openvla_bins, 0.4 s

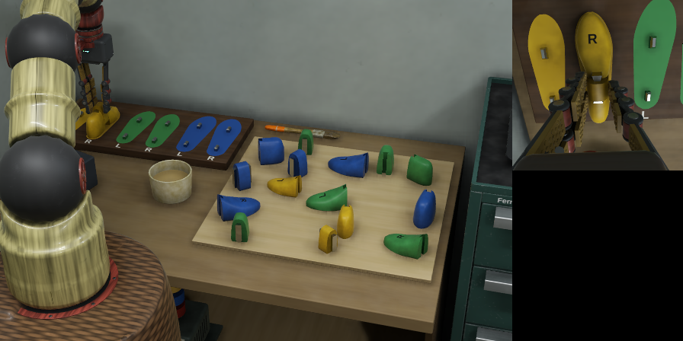R -383 -163 2076, 2 85 53, 96 14 -25, 26. Base. Camera 1822, -2 -85 -53

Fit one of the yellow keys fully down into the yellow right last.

128 131 131 128 128 128 0 128 128 128
